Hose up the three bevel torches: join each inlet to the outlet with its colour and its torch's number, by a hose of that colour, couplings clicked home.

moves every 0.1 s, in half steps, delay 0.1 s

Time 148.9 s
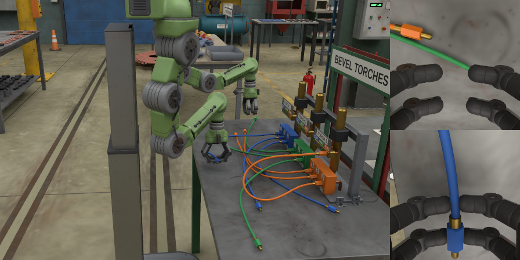C521 R524678624501600495599500515004t518491629i518510629m482512629r482487629e477633565 L576667746504600492490509599022t519519631i518481631m482481631r482519631e512613702

B505543500
B504535500
B503527500
B502517500
B501508500
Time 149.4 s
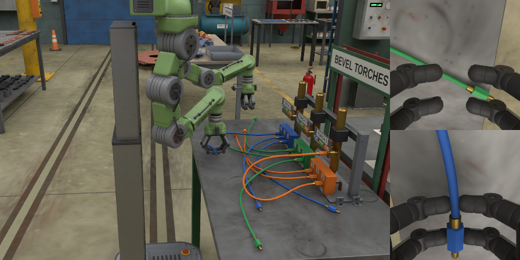C521 R524678644501600495599500515004t518491629i518510629m482512629r482487629e477633587 L576667766504600491490509599022t519519631i518481631m482481631r482519631e512613724

hold
L499496496
hold
hold
hold
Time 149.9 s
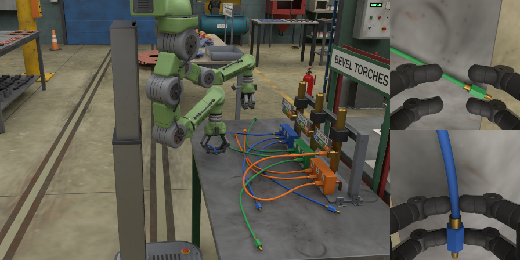C521 R524678644501600495599500515004t518491629i518510629m482512629r482487629e478633587 L576667766504600492490509599022t519519631i518481631m482481631r482519631e512613725

hold
hold
hold
hold
R507486506 L486500491500488500500
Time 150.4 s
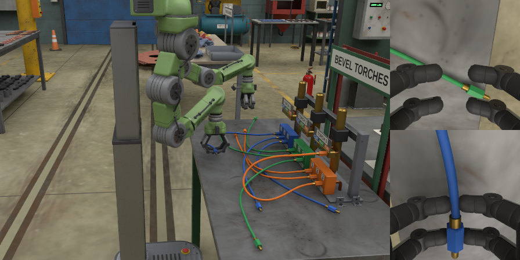C521 R524678644501600495599500515004t518491629i518510629m482512629r482487629e478633588 L576667767504600492490509599022t519519631i518481631m482481631r482519631e512613725

R519470517500498500500 L472502488502474500500
R539458536500480500500 L455506480502458500500
R556454550500462500500 L446506475504448501500
R565454558502452500500 L441510472504442501500
R567456556502448498500 L441508472504440501500
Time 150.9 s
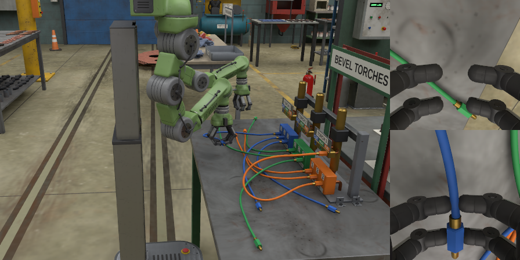C521 R533670652501600495595500532004t518491629i518510629m482512629r482487629e484631597 L567668763506600496459506591022t519519631i518481631m482481631r482519631e504616719

R567456556500446498500 L441508472502440500500
R567454558500446498500 L441508470502440502500
R567454558502446500500 L441510472502442502500
R565456556502446500500 L441512472501442504500
R565456556502446498500 L441514472501440504500
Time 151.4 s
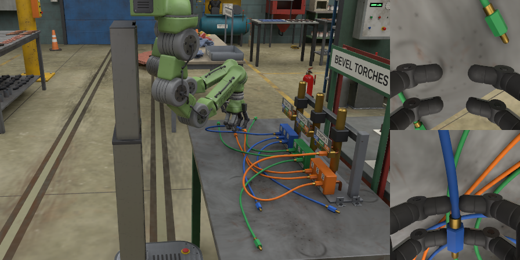C521 R553658669503600497566501575004t518491629i518510629m482512629r482487629e502621617 L550671755506600502416504554022t519519631i518481631m482481631r482519631e487620706

R565456556502446498500 L441514472501440504500
R567456556502446498500 L444516475501444504500
R567458556502446498500 L452518477502450502500
R572464555502446498500 L461520481502458502500
R574470552502448498500 L471516485502468502500
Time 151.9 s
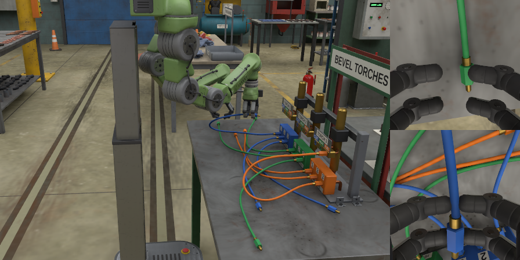C521 R569649683503600499528500596004t518491629i518510629m482512629r482487629e515612629 L538675750502600505401501512022t519519631i518481631m482481631r482519631e478620699

R574482545502452498500r500522486 L483508492500482502500
R568490536502456498500
R556500525502470498500
R544502516502484498500
R523502507
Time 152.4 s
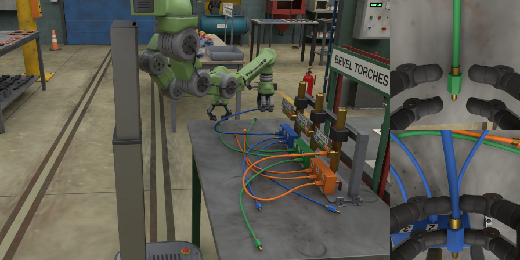C521 R587646693503600500491500600004t518491629i518510629m482512629r482487629e530600641 L536677749500600505400500501022t519519631i518481631m482481631r482519631e475620697

hold
hold
hold
R498500498500500498500
R498500498
